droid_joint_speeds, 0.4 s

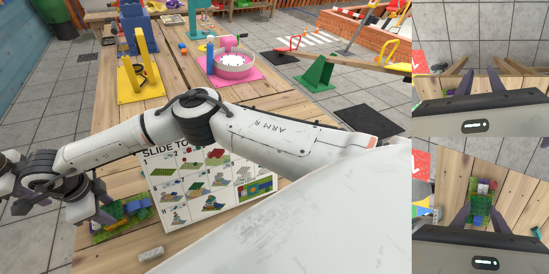R joints 78 -17 -102 60 -96 77 -10, 412 148 77, 0 0 -100, 100 -3 0, 57. L joints 54 35 -49 66 56 -94 -72, 560 320 78, 0 0 -100, 100 -3 0, 41. Torso joints 386. Base. Head -29 50. Camera 137 -37 611, 56 -31 -77, -48 -88 0

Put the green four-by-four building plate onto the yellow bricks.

[-0.01, -0.01, -0.01, -0.02, -0.01, -0.01, -0.01, 0.64, 0.00, 0.00, 0.00, 0.00, 0.00, 0.00, 0.00, 0.68, 0.000, 0.000, 0.000, 0.000, 0.00, 0.00]
